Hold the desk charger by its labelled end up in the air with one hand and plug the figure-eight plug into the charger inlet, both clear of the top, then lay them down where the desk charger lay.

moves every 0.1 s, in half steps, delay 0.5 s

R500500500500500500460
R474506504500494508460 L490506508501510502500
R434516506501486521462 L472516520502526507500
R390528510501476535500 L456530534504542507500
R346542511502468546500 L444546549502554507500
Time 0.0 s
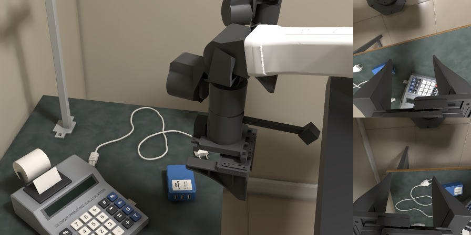C537 R563637467500600500471500404075 L536637385500600500469500405075

R320554517503464552500 L437556560502562507500
R309560518504462555500 L438558564502566507500
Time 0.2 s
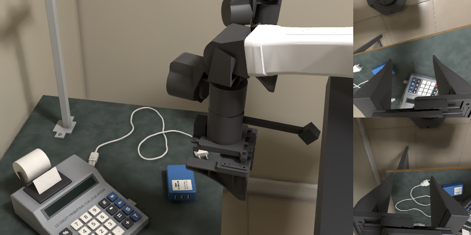C537 R563637467500600500471500404068 L536637385500600500469500405075

R306562515502460556500 L442556563502566507500
R306560507499460558500 L444554562502568507500
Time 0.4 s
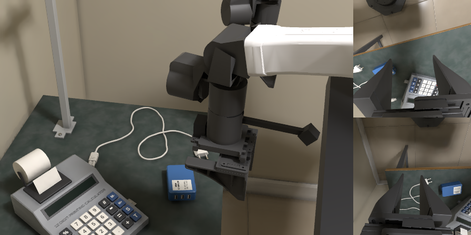C537 R562638467497600500473499404030 L536638385499600501465500406075

R311556504497458557500 L447554561503566505500
R319552506498460555500 L447554561501568504500
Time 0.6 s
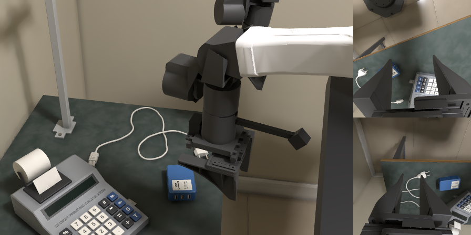C537 R553640468489599499479497402030 L533641388499600501455500411075

R326550508498460553500 L449558561501568504500
R334546510501462552500 L450562563501568504500
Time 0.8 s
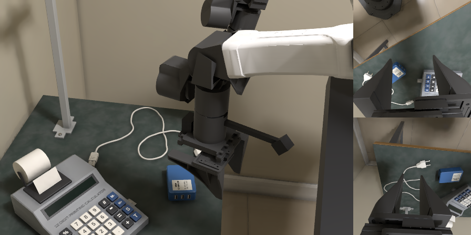C537 R541645469478598498487496401030 L530646393499600501442500418075

R337548507501462552500 L452564564501568504500
R340552504501462550500 L452564564499568502500
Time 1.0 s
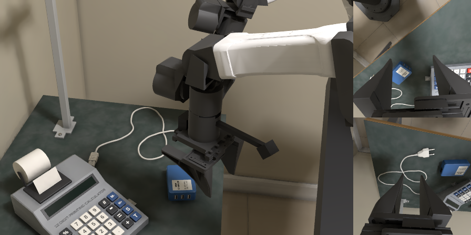C537 R530650470468595497496495400030 L527649397499600501431500428075

R344560505500464546500 L454566566499566502500
R352568511500468539500 L457570569499566502500
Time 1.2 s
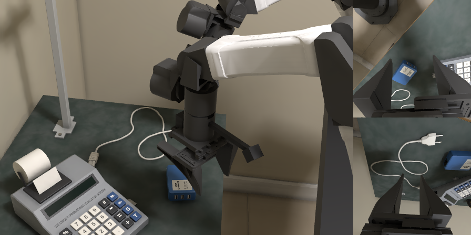C537 R519655471459591493505494400030 L524653401499600501421500438075

R374566515500476533500 L465566561499556502500
R401560515502482525500 L474558551499544502500
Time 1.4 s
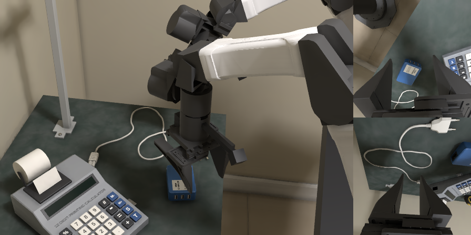C537 R509659472450586490513496401030 L521658405499600501413500451075

R433544511 L483542535499530502500
R456524503
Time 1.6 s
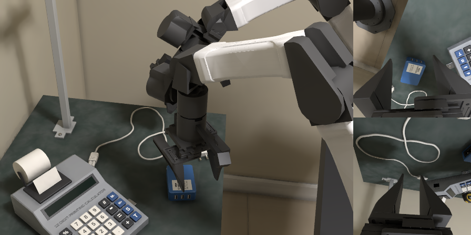C537 R499663472443581486521498402030 L519662409499600501407500464075

hold
L489508512
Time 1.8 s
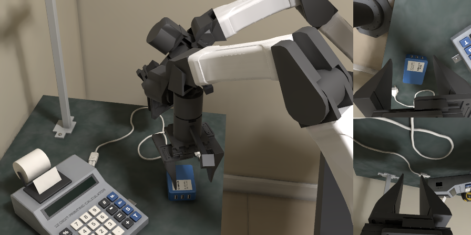C537 R489668473437576482527500404030 L516667414500600501403500478075

R484502498498496506500
hold
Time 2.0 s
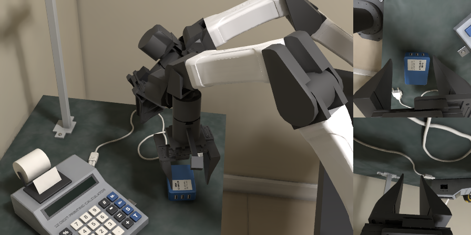C537 R483673475434573480530501405030 L515671417500600501401500488075

R490510499499498504497
R493518496498496499500
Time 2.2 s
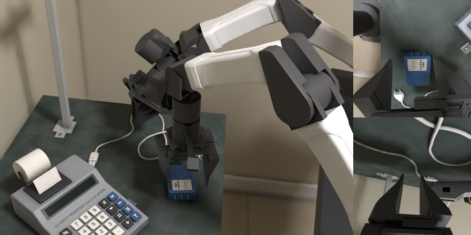C537 R480675475434572480531502405030 L515672418500600501400500492075

R497532489497492495500
R493546486496490493500
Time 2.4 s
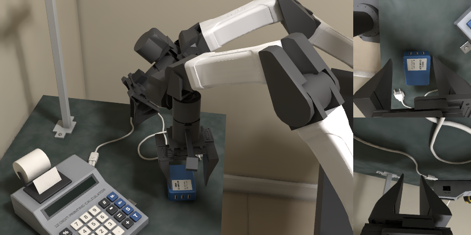C537 R479673475433571479532503405030 L514672418500600501400500492075

R487562486
R488576484498494491500
